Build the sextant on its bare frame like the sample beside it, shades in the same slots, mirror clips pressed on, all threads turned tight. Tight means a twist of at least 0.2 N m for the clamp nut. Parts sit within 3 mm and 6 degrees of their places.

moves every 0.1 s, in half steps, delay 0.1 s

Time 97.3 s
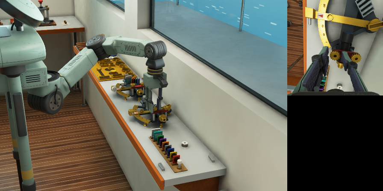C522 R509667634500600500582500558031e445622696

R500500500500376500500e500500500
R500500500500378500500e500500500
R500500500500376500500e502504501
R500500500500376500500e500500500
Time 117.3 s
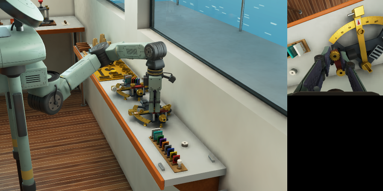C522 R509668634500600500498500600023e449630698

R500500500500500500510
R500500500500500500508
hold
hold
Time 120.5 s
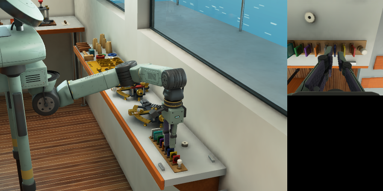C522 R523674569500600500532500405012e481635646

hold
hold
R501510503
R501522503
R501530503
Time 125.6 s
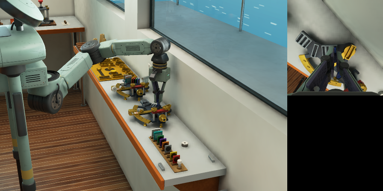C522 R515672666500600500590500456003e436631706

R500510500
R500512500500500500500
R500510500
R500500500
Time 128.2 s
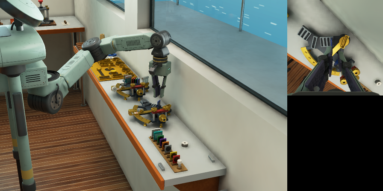C522 R515663659500600500587500450012e440626703

R507500371500534500500
R507500366500536500500
R508502369500534500500
R507502366497536501500
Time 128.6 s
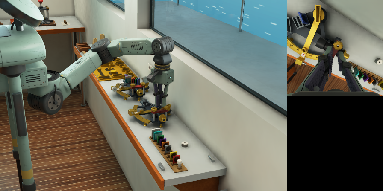C522 R517663633500600501572501431012e453625692

R506512368497536501500
R507522371498534499500
R507534374498532499500
R507544378498532499500
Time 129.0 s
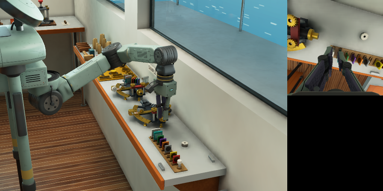C522 R518666605500600500552500415012e466626676

R505540401500526500500
R503528429500520500500
R503514461498510499500
hold
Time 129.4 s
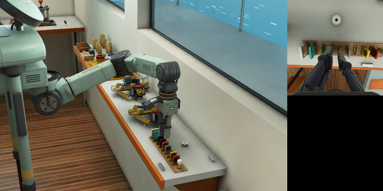C522 R519673583500600501534501406012e475629660

R501500498498500499500
hold
hold
R499508502
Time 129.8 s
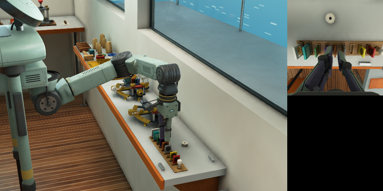C522 R519674581500600500533500406012e476630659

R499518502
R500526500500498500500
R500528500
R500522500
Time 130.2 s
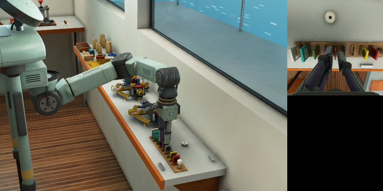C522 R519678582500600500534500406012e476631660

R500510500
hold
R500500500500500500488
hold
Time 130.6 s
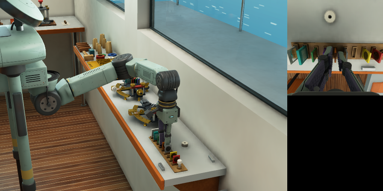C522 R519680582500600500534500406012e477633660

hold
hold
hold
hold
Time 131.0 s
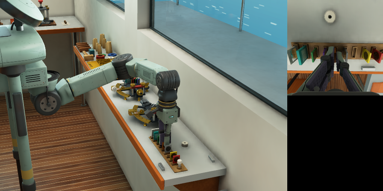C522 R519680582500600500534500406003e477633660

hold
hold
R500490500
R500476500
R500454500
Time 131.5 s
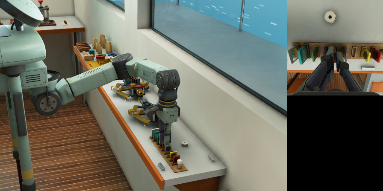C522 R519679582500600500534500406003e476632660

R499436504
R497426522500494500500
R494426544500488500500
R491442576500480500500
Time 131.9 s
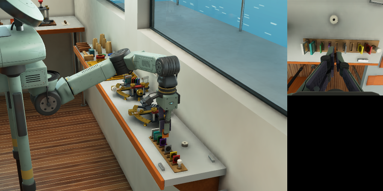C522 R519665585500600500537500407003e475627660

R487462603500476500500
R485480623500470500500
R483494630501468503500
R484500632501466503500
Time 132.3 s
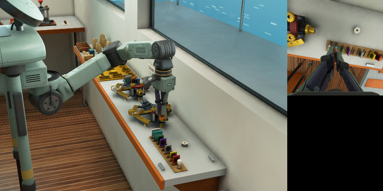C522 R516658607501600499554499416003e466623675

R483500630502468501500e431498579
R482500631502468501500e427498574
R482500631502468501500
R483502630502466501500
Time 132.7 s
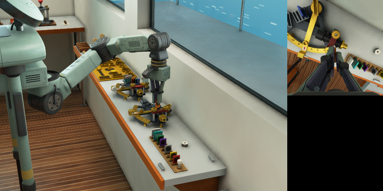C522 R512658635501600499572499430003e451623692

R483504630502466501500
R485514621502470501500
R487526603500474500500
R491544579500480500500
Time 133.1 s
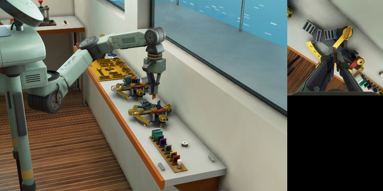C522 R509660661500600500586500449003e436625704

R493554549502488501500
R497546522
R500530507
R500514500
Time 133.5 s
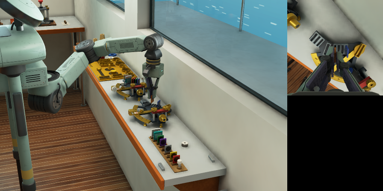C522 R508669670500600500590500456003e430631710

hold
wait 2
R501502498
R501508498500498500500
R500512500
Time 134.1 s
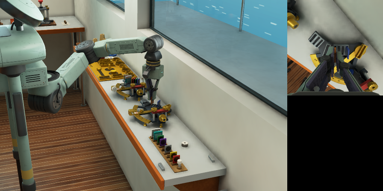C522 R508671670500600500590500456003e430632710

R500512500
R500512500
R500512500
R500510500
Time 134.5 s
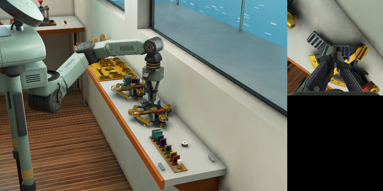C522 R508673670500600500590500457003e430633710

hold
hold
R500500500500500500510
R500500500500500500506
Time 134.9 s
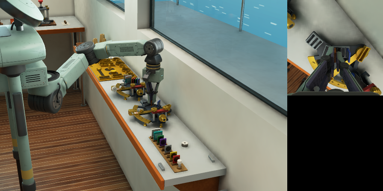C522 R508674670500600500590500457003e430633711

hold
hold
R500498500
R500486500
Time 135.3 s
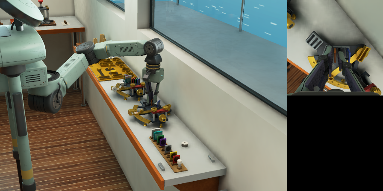C522 R508674670500600500590500457012e430633711

R500472500
R500454500
R501448496500502500500
R503460478500508500500
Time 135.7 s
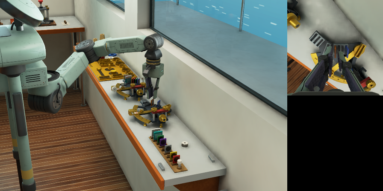C522 R508667670500600500590500457012e430631710

R505482455500514500500
R506494424500522500500
R510498395500530500500
R512500377500536500500
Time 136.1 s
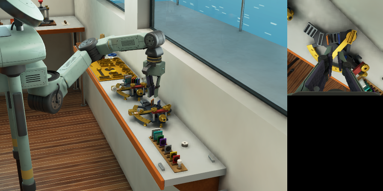C522 R509663658500600500584500446012e435628706

R513500373500538500500
R512500370500538500500
R512500370498538499500
R512502370498538499500
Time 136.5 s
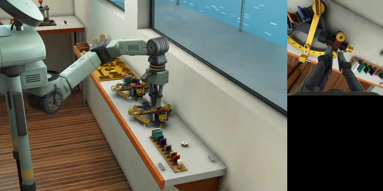C522 R511663631500600501566501425012e450626695

R513504368497540501500
R512508377499536502500
R510516390498532499500
R508526418498524499500
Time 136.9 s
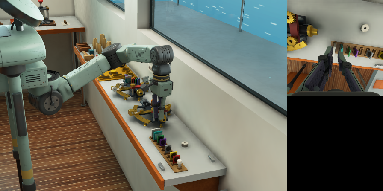C522 R514664604499600501543501410012e465626679

R507534444498518499500
R505536472
R501532491
R500522500
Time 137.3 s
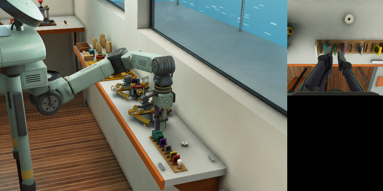C522 R515671594500600500533500406012e471629670

R499512502
R499506502
hold
hold
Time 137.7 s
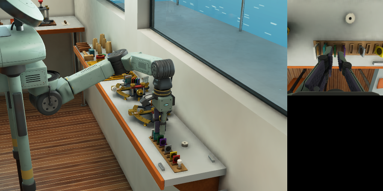C522 R515674594500600500533500406012e471631671

hold
R500508500
R500514500
R500518500
R500518500
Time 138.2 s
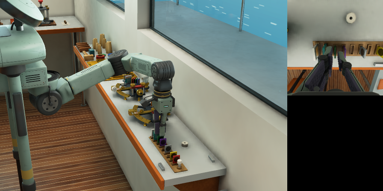C522 R515676594500600500533500406012e471631671

R500512500
R500506500
hold
R500500500500500500488
hold
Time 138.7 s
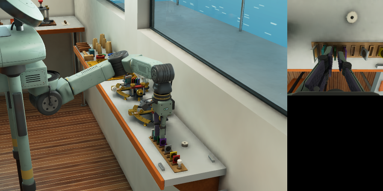C522 R515678594500600500533500406012e472633672

hold
hold
hold
hold
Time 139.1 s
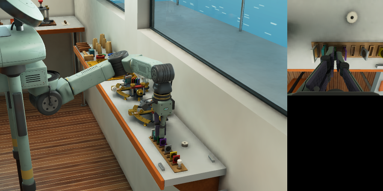C522 R515678594500600500533500406004e472633672

hold
hold
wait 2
R500486500
R500470500
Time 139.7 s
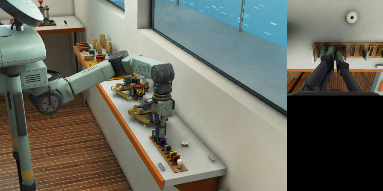C522 R515678594500600500533500406003e472633672

R500444500
R499424502
R498418513500496500500
R498426530500490500500
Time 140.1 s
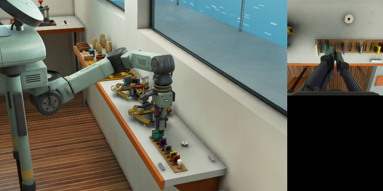C522 R515667594500600500533500406003e471628670

R498450562500480500500e467470533
R498476591502472501500
R498492615500466500500
R496500626500462500500
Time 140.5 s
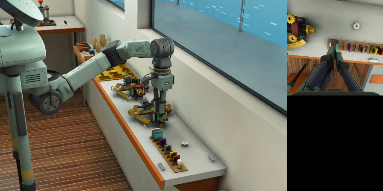C522 R514656606500600500545500411003e464622676

R495500630502460501500
R495500633502460501500
R498500630502460501500
R497500631502460501500
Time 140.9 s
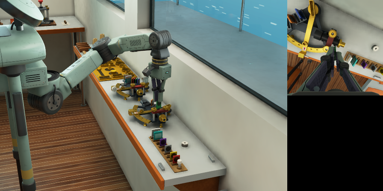C522 R514656633500600500569500427003e451623692

R495500623500462500500
R496500614500466500500
R497500588502474501500
R498502562502482501500
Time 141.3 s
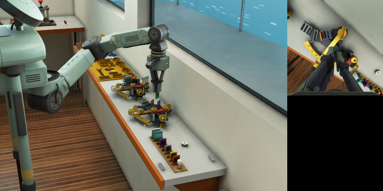C522 R513656659500600499586499449003e439624702

R500508532503490499500
R499516512
R500528500
R501538498
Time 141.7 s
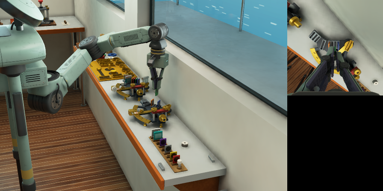C522 R512657668500600500590500456003e435625705

R501544498
R500542500
R500530500
R500516500
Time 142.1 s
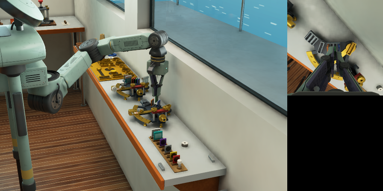C522 R513666668500600501590500456003e435629707

R500508500
hold
hold
hold
